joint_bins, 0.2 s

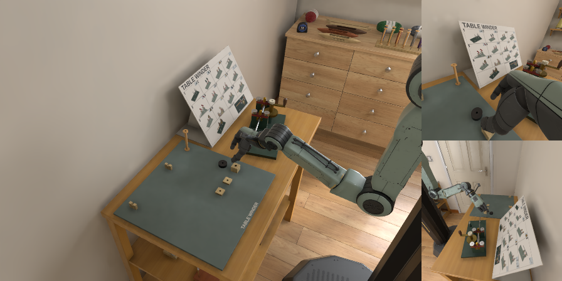R joints 12 -4 115 -19 -68 68, 580 -148 80, 48 15 -87, 34 -94 2, 31, tips 19 21 149, 20 91 150, 8 53 89, -13 48 80. Torso joints 691. Base. Camera 332 761 976, 26 -70 -66, -94 -34 -2

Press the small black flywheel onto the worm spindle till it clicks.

128 128 129 128 127 128 69 128 128 128 128 128 128 128 128 128 128 128 128 120 128 128 128
